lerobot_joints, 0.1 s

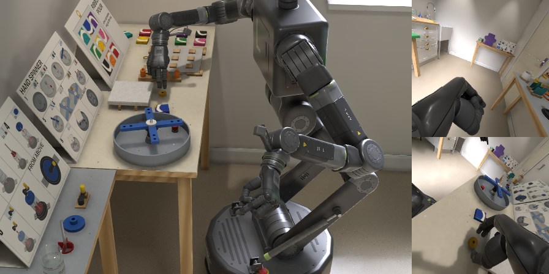R joints 24 62 -24 110 92 -73 -49, 379 -271 55, 0 0 -100, 24 97 0, 40, tips 15 19 125, 24 74 125, 6 75 125, -10 40 66, -22 39 59. L joints -32 32 52 133 10 -72 111, 289 607 165, 80 19 -57, 23 -97 0, 0, tips 21 -44 81, 17 -48 124, 6 -44 74, -10 -41 66, -22 -39 60. Torso joints 282. Base. Camera 570 1677 1162, -15 -81 -57, -98 18 0
{"right_j1.pos": 23.6, "right_j2.pos": 61.8, "right_j3.pos": -24.2, "right_j4.pos": 110.2, "right_j5.pos": 92.4, "right_j6.pos": -72.6, "right_j7.pos": -49.0, "right_grip.pos": 42, "right_thumb_x.pos": 14.9, "right_thumb_y.pos": 19.2, "right_thumb_z.pos": 124.5, "right_index_x.pos": 23.5, "right_index_y.pos": 74.5, "right_index_z.pos": 125.4, "right_middle_x.pos": 6.0, "right_middle_y.pos": 74.8, "right_middle_z.pos": 125.1, "right_ring_x.pos": -10.0, "right_ring_y.pos": 40.1, "right_ring_z.pos": 66.0, "right_little_x.pos": -21.6, "right_little_y.pos": 39.0, "right_little_z.pos": 59.4, "left_j1.pos": -31.8, "left_j2.pos": 32.5, "left_j3.pos": 51.8, "left_j4.pos": 132.7, "left_j5.pos": 10.4, "left_j6.pos": -71.7, "left_j7.pos": 111.3, "left_grip.pos": 0, "left_thumb_x.pos": 21.0, "left_thumb_y.pos": -44.5, "left_thumb_z.pos": 80.6, "left_index_x.pos": 17.2, "left_index_y.pos": -47.7, "left_index_z.pos": 124.5, "left_middle_x.pos": 6.1, "left_middle_y.pos": -43.6, "left_middle_z.pos": 74.3, "left_ring_x.pos": -9.6, "left_ring_y.pos": -40.6, "left_ring_z.pos": 66.3, "left_little_x.pos": -22.2, "left_little_y.pos": -38.8, "left_little_z.pos": 59.8, "t1.pos": 281.6, "forward.pos": 0.0, "left.pos": 0.0, "turn_left.pos": 0.0}

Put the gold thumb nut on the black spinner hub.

{"right_j1.pos": 23.9, "right_j2.pos": 60.2, "right_j3.pos": -25.4, "right_j4.pos": 109.3, "right_j5.pos": 90.8, "right_j6.pos": -72.2, "right_j7.pos": -49.1, "right_grip.pos": 42, "right_thumb_x.pos": 14.8, "right_thumb_y.pos": 18.9, "right_thumb_z.pos": 124.5, "right_index_x.pos": 23.5, "right_index_y.pos": 74.6, "right_index_z.pos": 125.4, "right_middle_x.pos": 6.1, "right_middle_y.pos": 75.0, "right_middle_z.pos": 125.2, "right_ring_x.pos": -10.0, "right_ring_y.pos": 40.1, "right_ring_z.pos": 65.6, "right_little_x.pos": -21.4, "right_little_y.pos": 38.9, "right_little_z.pos": 59.4, "left_j1.pos": -31.8, "left_j2.pos": 32.5, "left_j3.pos": 51.8, "left_j4.pos": 132.7, "left_j5.pos": 10.4, "left_j6.pos": -71.7, "left_j7.pos": 111.3, "left_grip.pos": 0, "left_thumb_x.pos": 20.6, "left_thumb_y.pos": -44.4, "left_thumb_z.pos": 80.5, "left_index_x.pos": 16.6, "left_index_y.pos": -47.6, "left_index_z.pos": 124.4, "left_middle_x.pos": 6.0, "left_middle_y.pos": -43.9, "left_middle_z.pos": 74.4, "left_ring_x.pos": -9.7, "left_ring_y.pos": -40.0, "left_ring_z.pos": 66.7, "left_little_x.pos": -22.3, "left_little_y.pos": -38.6, "left_little_z.pos": 59.5, "t1.pos": 281.5, "forward.pos": 0.1, "left.pos": 0.1, "turn_left.pos": 0.0}
